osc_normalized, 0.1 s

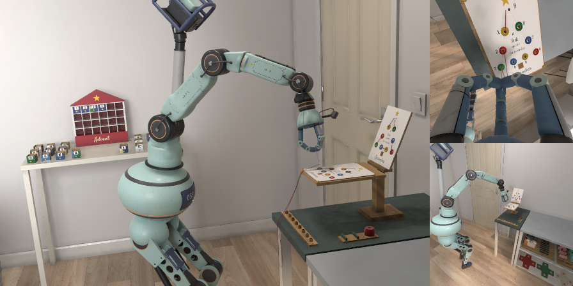R 623 -158 1040, 23 -26 -94, -33 -93 17, 0, tips 0 -6 132, 7 4 133, -6 2 133. Base. Camera 901 -1901 1517, -34 91 -24, 94 34 -7

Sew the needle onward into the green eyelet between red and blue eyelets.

[-0.003, -0.005, -0.031, 0.000, 0.000, 0.000, 1.00, 0.000, 0.000, 0.000, 0.000, 0.000, 0.000, 0.000, 0.000, 0.000, 0.000, 0.000, 0.000]
